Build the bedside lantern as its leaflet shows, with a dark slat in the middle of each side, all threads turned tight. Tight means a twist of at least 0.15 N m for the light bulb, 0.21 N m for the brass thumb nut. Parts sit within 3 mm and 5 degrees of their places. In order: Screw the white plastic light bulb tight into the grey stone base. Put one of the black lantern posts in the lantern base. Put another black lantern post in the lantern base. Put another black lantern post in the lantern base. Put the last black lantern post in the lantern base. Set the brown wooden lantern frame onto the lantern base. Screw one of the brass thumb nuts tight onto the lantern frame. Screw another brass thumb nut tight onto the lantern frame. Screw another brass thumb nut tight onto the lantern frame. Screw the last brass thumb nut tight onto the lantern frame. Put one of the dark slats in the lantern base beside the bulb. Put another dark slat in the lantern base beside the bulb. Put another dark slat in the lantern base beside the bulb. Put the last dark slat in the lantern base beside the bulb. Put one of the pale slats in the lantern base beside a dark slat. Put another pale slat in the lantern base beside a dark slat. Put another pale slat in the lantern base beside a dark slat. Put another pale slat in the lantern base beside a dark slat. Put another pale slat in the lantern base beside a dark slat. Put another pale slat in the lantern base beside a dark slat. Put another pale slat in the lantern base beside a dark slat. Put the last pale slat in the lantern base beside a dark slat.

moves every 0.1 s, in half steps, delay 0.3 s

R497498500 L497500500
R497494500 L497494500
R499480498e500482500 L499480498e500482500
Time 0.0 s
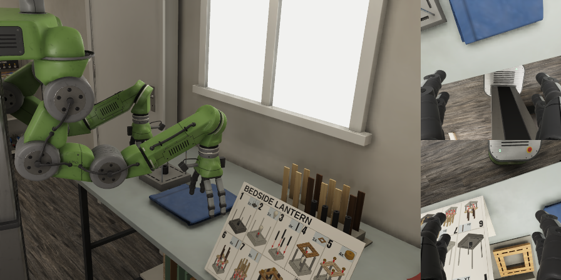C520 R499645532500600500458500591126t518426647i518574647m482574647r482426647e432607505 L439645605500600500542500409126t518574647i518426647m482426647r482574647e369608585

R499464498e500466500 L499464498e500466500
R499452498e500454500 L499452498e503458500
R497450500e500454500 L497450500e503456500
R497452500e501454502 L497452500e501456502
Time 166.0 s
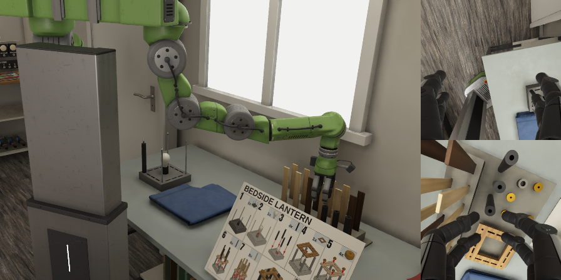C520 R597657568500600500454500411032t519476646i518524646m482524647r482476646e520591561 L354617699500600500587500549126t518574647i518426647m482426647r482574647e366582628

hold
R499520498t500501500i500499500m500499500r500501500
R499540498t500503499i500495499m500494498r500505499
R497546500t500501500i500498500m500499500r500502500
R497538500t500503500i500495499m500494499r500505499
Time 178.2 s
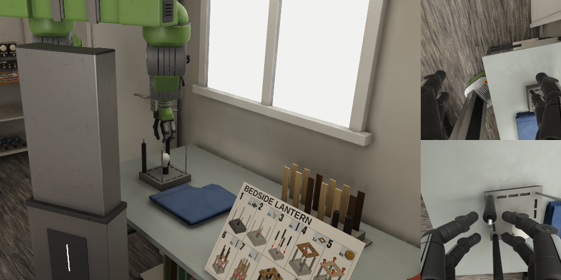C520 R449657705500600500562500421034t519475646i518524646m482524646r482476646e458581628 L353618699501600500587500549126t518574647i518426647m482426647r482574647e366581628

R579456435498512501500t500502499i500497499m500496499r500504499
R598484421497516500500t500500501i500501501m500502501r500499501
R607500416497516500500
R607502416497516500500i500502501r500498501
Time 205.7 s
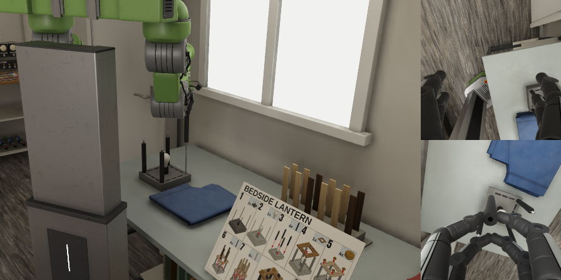C520 R471621685501600501455501411012t519486646i518514645m482505645r482496645e468583611 L353618699501600500587500549126t518574647i518426647m482426647r482574647e366582628

R502538496
R502548496
R502550499
R500552497
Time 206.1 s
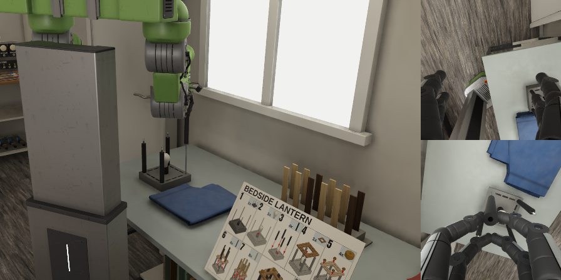C520 R471624685501600501455501411012t519486646i518514645m482505645r482496645e468584611 L353618699501600500587500549126t518574647i518426647m482426647r482574647e366582628

R500552497
R502552496
R502550496
R502552496
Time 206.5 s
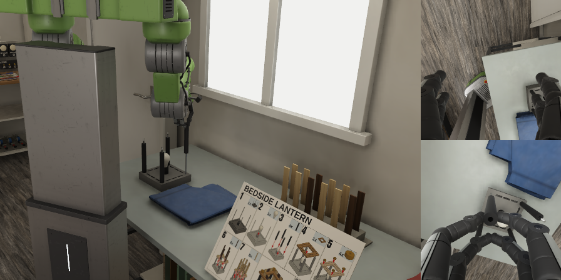C520 R471636685501600501455501411012t519486646i518514645m482505645r482496645e468591610 L353618699501600500587500549126t518574647i518426647m482426647r482574647e366582628

R500552497
R500552497
R502550496
R502542496
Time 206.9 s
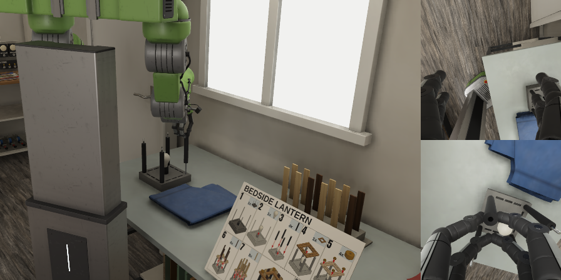C520 R471648685501600501455501411012t519486646i518514645m482505645r482496645e468597608 L353618699501600500587500549126t518574647i518426647m482426647r482574647e366582628

R502532496
R502522496
R502512496
R502506496
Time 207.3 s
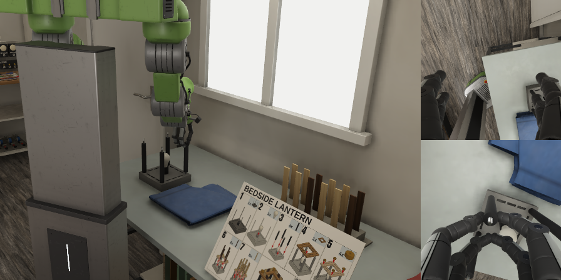C520 R471659685501600501455501411012t519486646i518514645m482505645r482496645e468601607 L353618699501600500587500549126t518574647i518426647m482426647r482574647e366582628

hold
hold
R500500497t500513495i500482493m500483491r500518491
Rt500501500i500499500m500499500r500501500
Rt500499500i500501500m500501500r500499500
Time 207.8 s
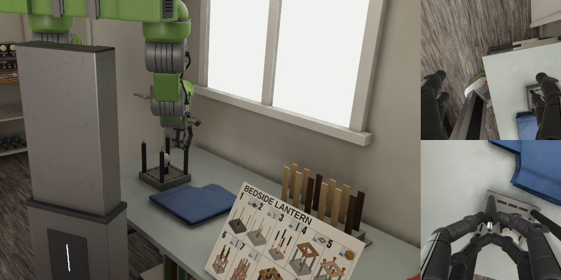C520 R471660685501600501455501411012t519486646i518514645m482505645r482496645e468601607 L353618699501600500587500549126t518574647i518426647m482426647r482574647e366582628

R502500496t500499500i500501500m500501500r500499500
Rt500498499i500501499m500501499r500499499
Rt500498499i500502499m500502499r500498499
Rt500491500i500509500m500513500r500487500
Ri500509501m500514501r500485501 L502496496
Rt500495501i500506501r500487501
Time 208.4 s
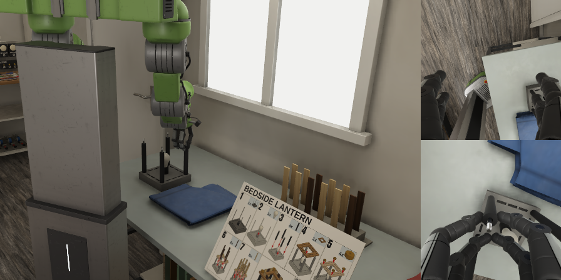C520 R471661685501600501455501411018t519483646i518516646m482508646r482493646e468601607 L353618699501600500587500549126t518574647i518426647m482426647r482574647e366582628

Rt500501501i500500501m500506501
R502492499t500500501i500501500m500505500r500495500
R502480499t500499500i500501500
R500466497t500495500i500505500m500506500r500494500
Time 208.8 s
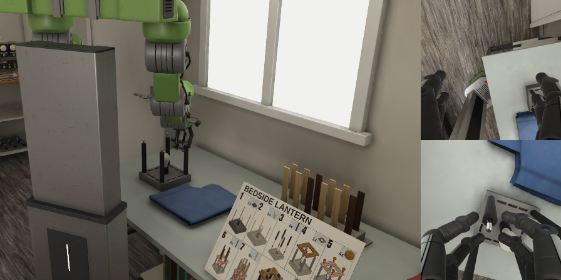C520 R471661685501600501455501411033t519475646i518524646m482520646r482480646e468601607 L353617699501600500587500549126t518574647i518426647m482426647r482574647e366581628

R502454496t500495499i500505500m500506500r500494500
R511438488500498500500t500496500
R529426472500492500500t500493500i500508500m500508500r500492500
R552438450500486500500t500493500i500507500m500507500r500493500
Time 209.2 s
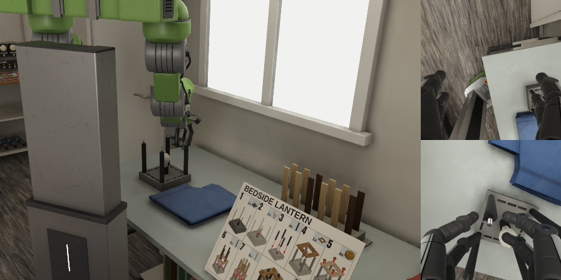C520 R471657685501600501455501411035t519474647i518525646m482525646r482475647e468600607 L353618699501600500587500549126t518574647i518426647m482426647r482574647e366581628

R578470428498482501500i500506500
R593494415497478500500
R598500411497476500500
R597500414497476500500
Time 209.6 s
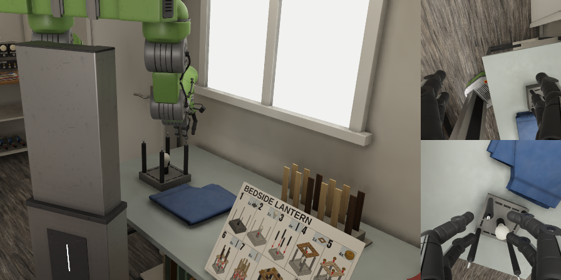C520 R479642678501600502462502408053t519465647i518534646m482534646r482466647e472599600 L353618699501600499587500549126t518574647i518426647m482426647r482574647e366581628

R600502417499474498500
R603502420499474498500
R602500423497472500500
R605500423497470500500
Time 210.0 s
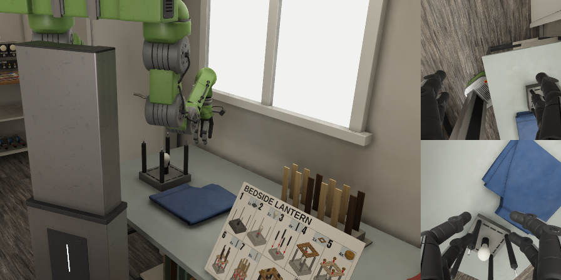C520 R500642660500600502479502402056t519464647i518536646m482535646r482465647e478601586 L353617699501600500587500549126t518574647i518426647m482426647r482574647e366581628

R605502423499470498500
R603502420499470498500
R598500418499470498500
R593500412499470498500
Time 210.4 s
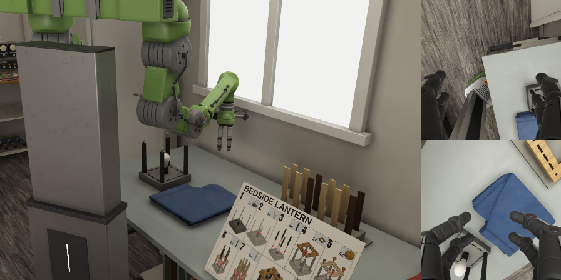C520 R519642646499600501497501400056t519464647i518536646m482535646r482465647e481599580 L353617699501600500587500549126t518574647i518426647m482426647r482574647e366581628

R588500406499470498500
R579500401499470498500
R571500395499468498500
R562500388499468498500
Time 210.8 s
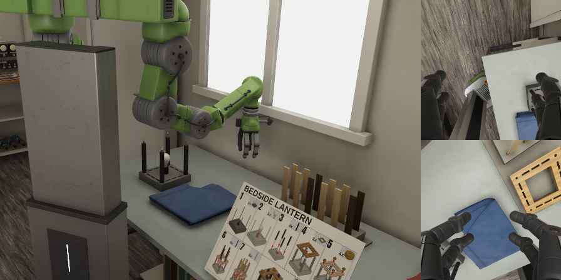C520 R541642628499600501520501402056t519464647i518536646m482536646r482465647e487597575 L353617699501600500587500549126t518574647i518426647m482426647r482574647e366582628

R556498387499470498500
R547500383499470498500
R542500380497470497500
R532514396499474498500
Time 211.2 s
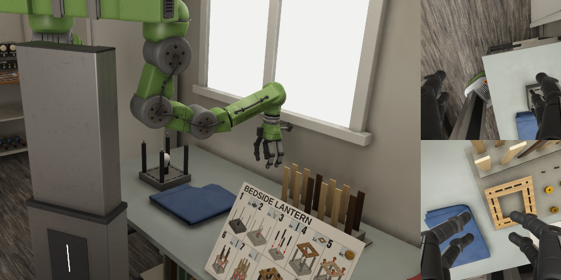C520 R556643606499600501542501409056t519464647i518536646m482536646r482465647e490595568 L353617699501600500587500549126t518574647i518426647m482426647r482574647e366582628

R523540425497480500500
R513556457499488498500
R504564483
R500564497
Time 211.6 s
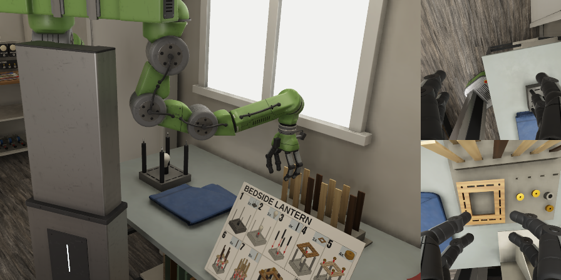C520 R565644581500600501560501420056t519464647i518536646m482536646r482465647e492593562 L353617699501600500587500549126t518574647i518426647m482426647r482574647e366582628

R499564498499500498500
R499562498
R499562498
R499558498
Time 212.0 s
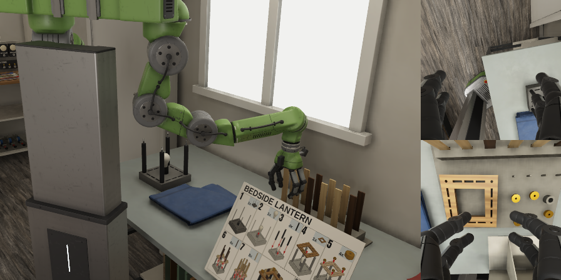C520 R567659576499600500564501424056t519464647i518536646m482536646r482465647e492599560 L354617699500600500587500549126t518574647i518426647m482426647r482574647e366582628

R499550498
R497534500
R499514498
hold
